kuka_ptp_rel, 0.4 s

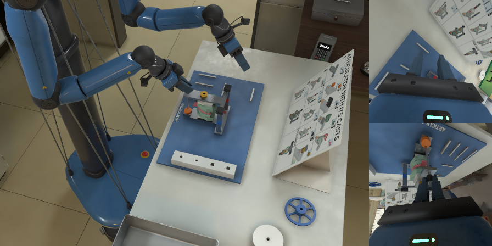R joints -42 -14 120 -4 -68 6, 390 40 157, 51 37 -78, -58 81 0, 13. L joints 1 -3 112 0 -75 -142, 540 220 163, 57 0 -82, 51 -79 35, 38. Torso joints 834. Base. Camera 769 -832 1157, -26 56 -78, 92 39 -2

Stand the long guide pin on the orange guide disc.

R: PTP_REL {A1 -0.07, A2 -0.28, A3 -0.95, A4 -0.15, A5 1.31, A6 0.16}
R: GRIP(7.2)
